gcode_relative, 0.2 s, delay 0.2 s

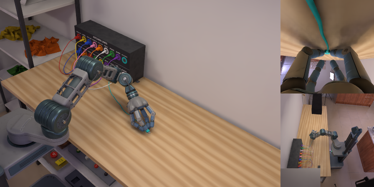R 507 -365 28, -22 -76 -61, 56 -61 56, 32, tips 0 -25 157, 25 0 157, 0 26 158, -26 0 158. Base. Camera -324 -940 1026, 63 48 -62, 64 -77 5

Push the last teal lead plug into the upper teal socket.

G91 G1 X0.0 Y0.0 Z0.0 A0.0 B0.0 C0.0 S18.3
M100 (thumb) 0.0 -4.8 -2.0
M100 (index) 3.9 0.0 -2.3
M100 (middle) 0.0 3.0 -2.8
M100 (ring) -3.0 0.0 -2.7
